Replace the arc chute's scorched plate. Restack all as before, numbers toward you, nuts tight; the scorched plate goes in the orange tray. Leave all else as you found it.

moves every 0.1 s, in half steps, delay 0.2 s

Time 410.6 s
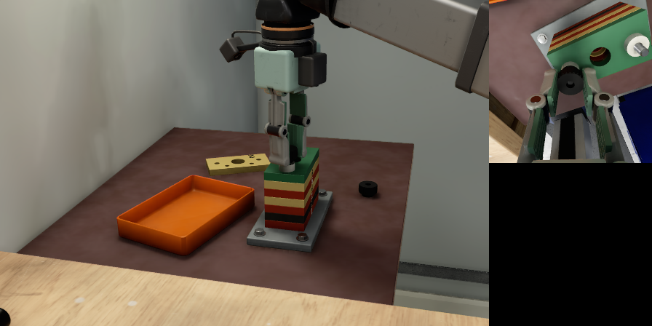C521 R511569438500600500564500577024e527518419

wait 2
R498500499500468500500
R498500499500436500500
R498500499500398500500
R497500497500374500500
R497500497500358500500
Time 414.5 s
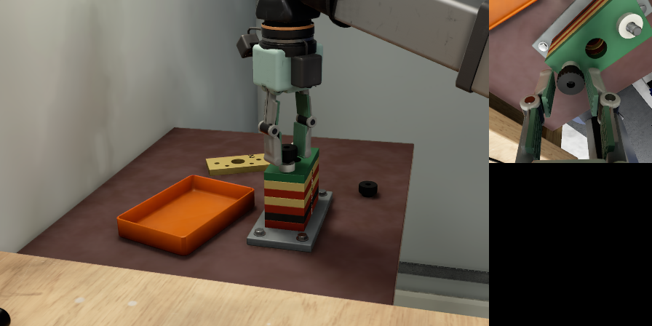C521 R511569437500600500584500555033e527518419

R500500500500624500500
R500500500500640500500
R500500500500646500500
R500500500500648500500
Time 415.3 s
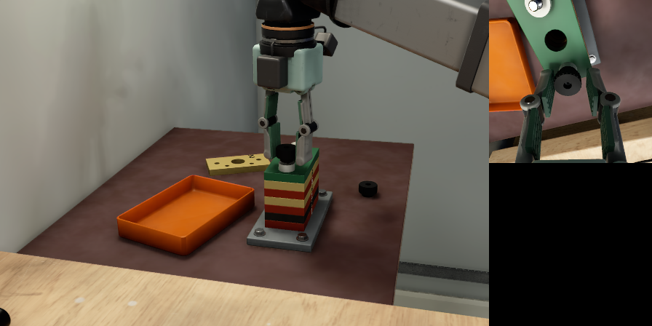C521 R511569437500600500583500444033e527518419

R500500500500648500500
R500500500500648500500
R500500500499650502500
R500500500499650502500
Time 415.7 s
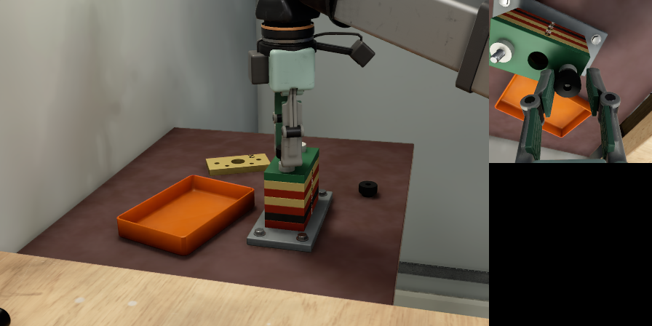C521 R511569437500600500514500401033e527518419

R500500500500650500500
R500500500500650500500
R500500500500650500500
R500500500500650500500
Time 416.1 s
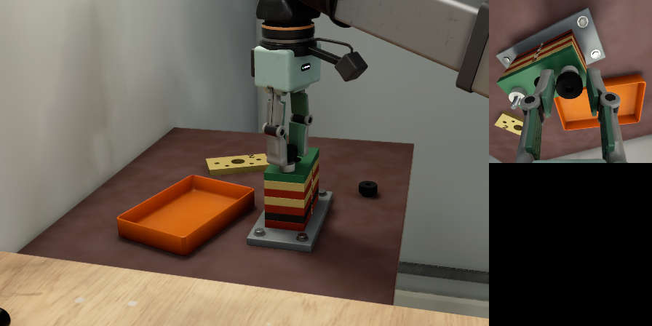C521 R511569437500600500428500431033e527518419

R500500500500648500500
R499500502500648500500
R500500500500648500500
R500500500500650500500
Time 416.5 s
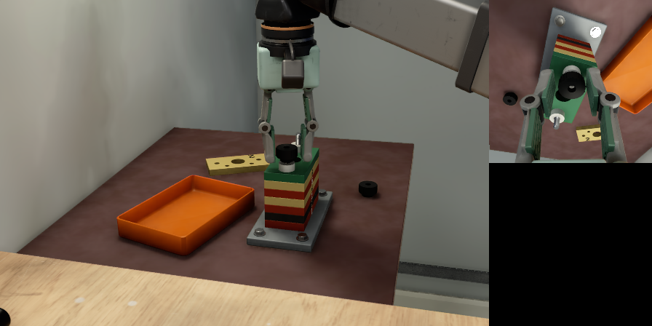C521 R511569437500600500400500507033e527518419

R500500500500650500500
R500500500500650500500
R500500500500650500500
R500500500500650500500
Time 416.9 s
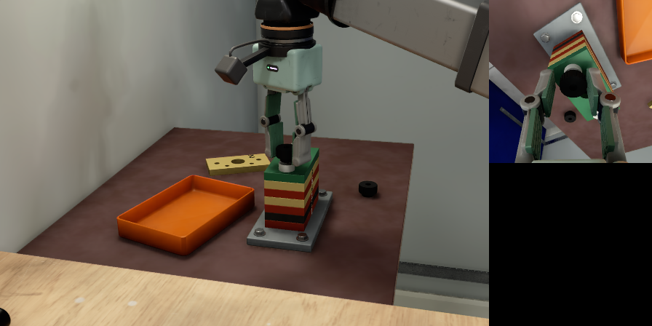C521 R511569437500600500438500578033e527518419

R500500500500646500500
R500500500500634500500
R500500500500614500500
R500500500500576500500
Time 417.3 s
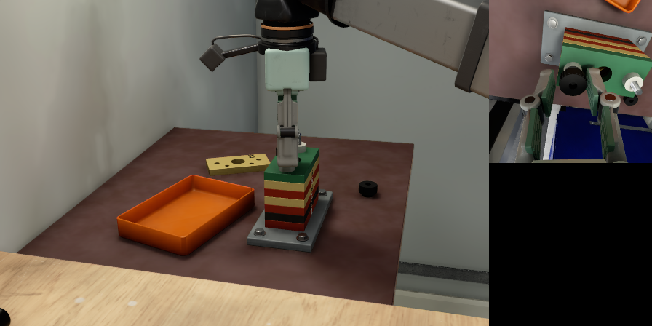C521 R511569437500600500517500599033e527518419

hold
hold
R500500500500504500486
hold
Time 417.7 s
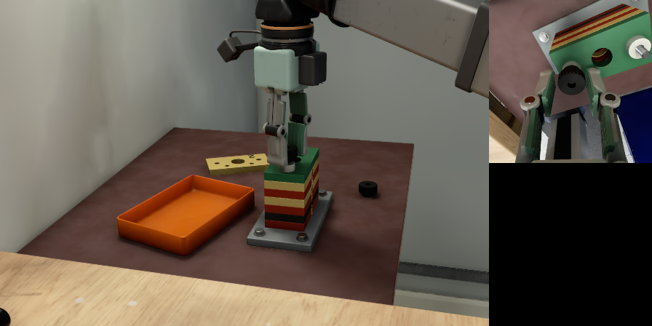C521 R511569437500600500562500578033e527518419

hold
hold
hold
hold
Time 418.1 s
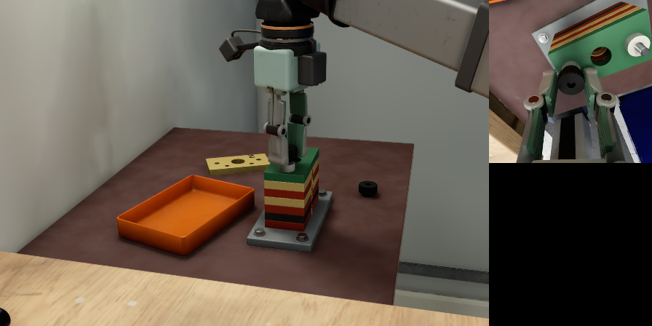C521 R511569438500600500564500577025e527518420

R498500499500500500493
R498500499500500500504
hold
hold
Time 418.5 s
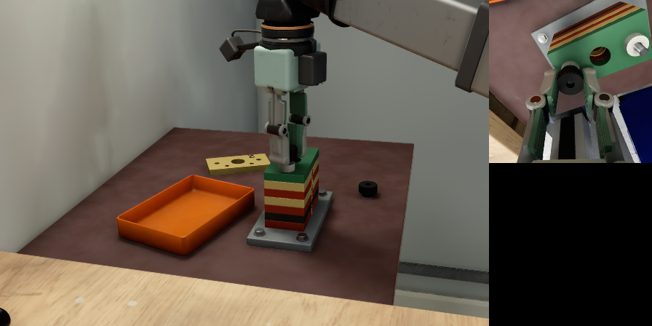C521 R511569438500600500564500577025e527518420

hold
hold
R498500499500470500500
R498500499500436500500
R498500499500398500500
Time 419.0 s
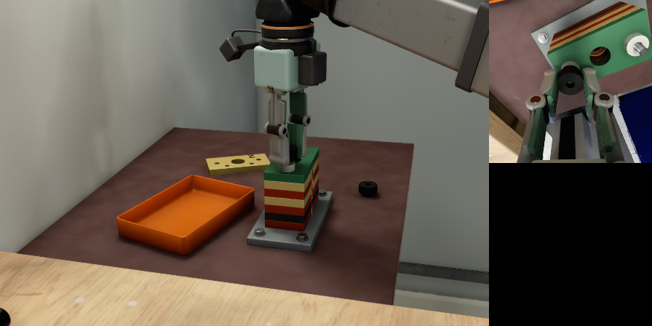C521 R511569438500600500564500577025e527518420

R497500497500374500500
R497500497500358500500
R498500496500352500500
R498500496499348502500
